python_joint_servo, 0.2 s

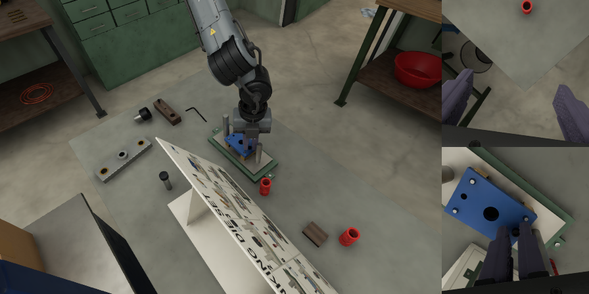R joints -15 63 -35 106 -45 -38 93, 209 -375 76, 0 0 -100, -3 100 0, 13. L joints 94 11 -115 97 -58 -3 -107, 452 -9 308, 9 -13 -99, -97 20 -11, 94. Torso joints 670. Base. Camera 643 -398 627, -60 -9 -79, -8 100 -5
right.servo_j([-0.258, 1.100, -0.612, 1.856, -0.787, -0.669, 1.629])
right.gripper.move(0.013)
left.servo_j([1.647, 0.198, -2.000, 1.702, -1.010, -0.054, -1.859])
left.gripper.move(0.094)
torso.move(0.670)
base.move(0.000, 0.000, 0.000)

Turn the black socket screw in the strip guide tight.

right.servo_j([-0.190, 1.130, -0.706, 1.855, -0.769, -0.650, 1.180])
right.gripper.move(0.000)
